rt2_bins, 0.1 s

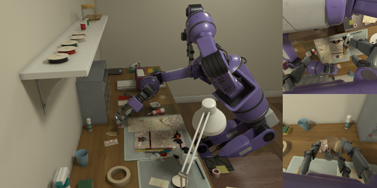R 740 88 121, 74 17 -65, -3 -96 -29, 62. L 329 109 473, -2 0 -100, 0 100 0, 128. Camera 681 1264 869, -6 -89 -45, -100 8 -3

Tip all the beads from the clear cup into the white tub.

0 114 114 128 131 137 118 136 128 128 128 128 128 128 0
